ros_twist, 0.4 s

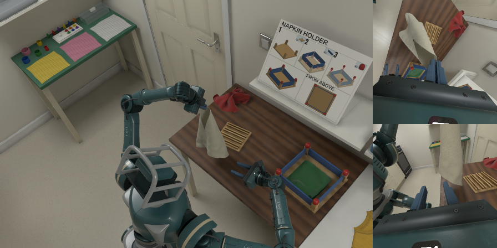R 407 -87 976, -16 95 -26, 99 17 1, 41. L 450 140 1207, 47 1 -88, 83 32 45, 2. Base. Camera -168 -657 2369, 33 53 -78, 73 -67 -14

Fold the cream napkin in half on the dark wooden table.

right_twist: {linear: {x: 0.000, y: 0.000, z: 0.000}, angular: {x: 0.00, y: 0.00, z: 0.00}}
right_gripper: {position: 0.041}
left_twist: {linear: {x: -0.002, y: 0.000, z: 0.000}, angular: {x: -0.37, y: 0.00, z: 0.68}}
left_gripper: {position: 0.000}
cmd_vel: {linear: {x: 0.000, y: 0.000}, angular: {z: 0.000}}
